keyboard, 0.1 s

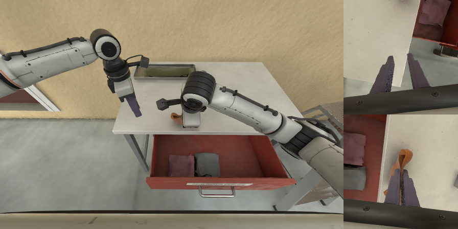R 53 428 325, -2 91 40, -2 -41 91, 5. L -141 411 344, 10 99 0, 34 -3 -94, 31. Base. Head 0 52. Camera 1328, 0 79 62, 100 0 0

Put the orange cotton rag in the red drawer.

R> r6 w1 k3 x5
